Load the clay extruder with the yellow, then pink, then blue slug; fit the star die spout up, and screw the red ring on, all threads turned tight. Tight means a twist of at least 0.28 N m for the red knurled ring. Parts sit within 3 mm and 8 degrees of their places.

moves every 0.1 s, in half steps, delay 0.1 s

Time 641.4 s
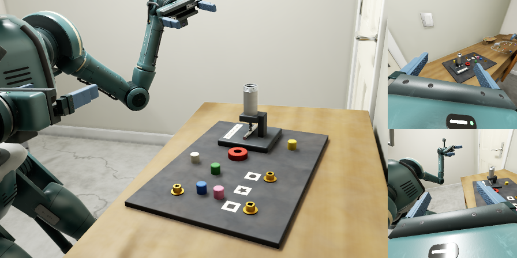C522 R444540396529507595596497471110e379593348 L500528514552508415417527451110e444593552

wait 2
R504500502
R510498503502498502500
R519496504504498502500
R527494505504498503500e528498501
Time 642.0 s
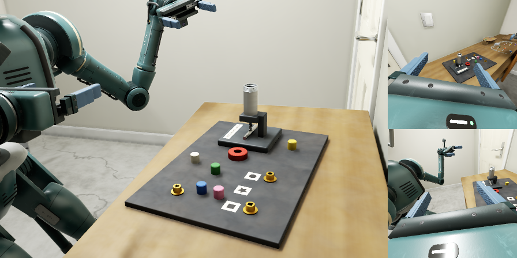C522 R446539397528506596596498472110e380592348 L500528514552508415417527451110e444593552

R533494508504496503500e536498502
R540492511505494505500e542494499
R546492515505496505500e546490498
R553492520505496507500
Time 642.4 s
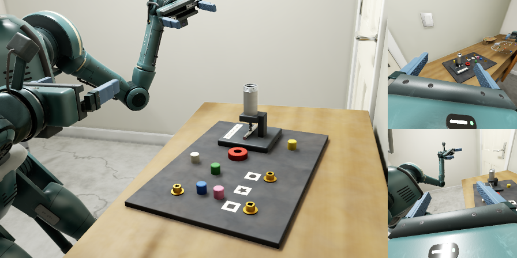C522 R453538399525504597597502475110e387591347 L500528514552508415417527451110e444593552

R557494525503494508500
R564494529501494510500
R567496534497496510500e560470497
R569498538495498511500e560462497
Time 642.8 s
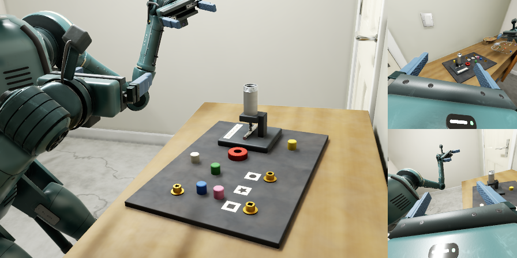C522 R466536404520503598598508480110e399588347 L500528514552508415417527451110e444593552

R571500540492498513500e560456497
R574502543490500513500e560450499
R574506543485502512500e558446499
R573512540481504510500e554442499
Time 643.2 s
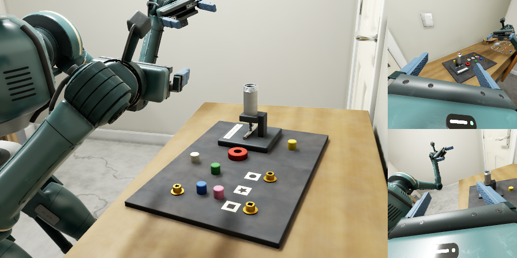C522 R481536413518512598597516481110e413579347 L500528514552508415417527451110e444593552

R573514534479508511500e548438500
R572516528477510511500e542434501
R571518518475514509500e538430501
R571518506475516507500e532428500
